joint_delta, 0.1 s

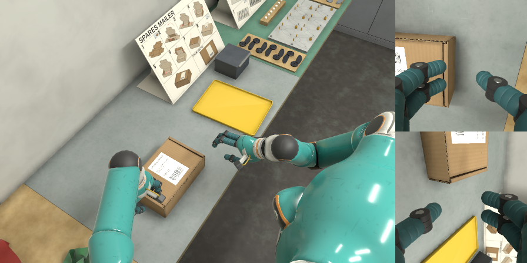R joints 36 16 -36 142 -8 -113 41, 418 -89 956, 76 5 -64, 64 3 77, 44, tips 0 -31 146, 12 30 147, -12 30 147. L joints 105 66 -93 99 108 -69 -37, 490 189 961, 1 -14 -99, -5 99 -14, 33, tips 0 26 146, 12 -24 147, -12 -24 147. Torso joints 469. Base. Camera 96 469 1881, 37 -49 -79, -80 -60 -1

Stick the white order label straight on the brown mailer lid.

done
